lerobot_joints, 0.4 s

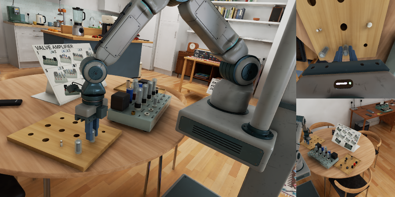R joints -52 48 8 97 -10 36 46, 350 455 773, 0 0 -100, 33 -94 0, 19. Torso joints 484. Base. Camera -99 772 1128, 56 -75 -35, -77 -63 13
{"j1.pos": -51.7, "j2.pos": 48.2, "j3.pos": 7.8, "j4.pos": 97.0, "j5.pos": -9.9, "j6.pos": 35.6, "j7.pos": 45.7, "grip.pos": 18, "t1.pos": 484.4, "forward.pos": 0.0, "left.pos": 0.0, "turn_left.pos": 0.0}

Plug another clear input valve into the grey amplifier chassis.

{"j1.pos": -51.1, "j2.pos": 44.2, "j3.pos": 8.4, "j4.pos": 98.1, "j5.pos": -9.3, "j6.pos": 38.5, "j7.pos": 45.2, "grip.pos": 0, "t1.pos": 484.5, "forward.pos": 0.2, "left.pos": 0.0, "turn_left.pos": 0.0}
